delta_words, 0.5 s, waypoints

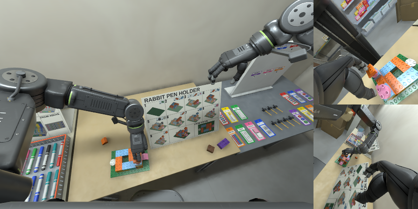R 218 278 319, 0 100 0, -100 0 6, 51, tips 13 8 105, 20 71 105, 6 71 105, -8 34 55, -18 33 50. L -86 555 187, -2 100 9, -17 -9 98, 52, tips 12 -7 105, 20 -71 105, 5 -71 105, -8 -34 56, -18 -33 48. Base. Head 0 52. Camera 700, 0 79 62, 100 0 0

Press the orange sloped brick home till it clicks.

R near 1 open 1t500500500i501501500m500500500r500500500l501500499 L down 19 tipaway 0 open 1t500500500i500500500m500500500r500500500l500500501 E501501
